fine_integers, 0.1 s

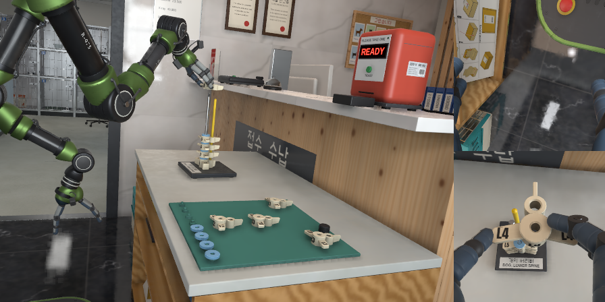R 586 182 1081, 71 3 -70, 12 -99 8, 68, tips 0 -45 145, 12 26 145, -12 54 146. L 165 227 548, 24 2 -97, -97 -7 -24, 126, tips 0 75 145, 12 -74 147, -12 -74 147. Base. Camera 172 -1076 1118, 38 90 -21, 93 -36 9
58552,18195,108081,28694,2191,11979,6756,0,-4459,14481,1151,2604,14490,-1151,5408,14633,16535,22699,54784,-21638,20074,-2490,12610,0,7517,14543,1152,-7407,14654,-1151,-7407,14654,0,0,0

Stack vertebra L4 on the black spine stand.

59590,20079,107686,28643,2176,12145,5267,0,-1438,13832,1151,1129,14014,-1151,1793,14241,16541,22693,54786,-21624,20066,-2479,12610,0,7519,14543,1152,-7410,14652,-1152,-7410,14652,-4,-1,-3
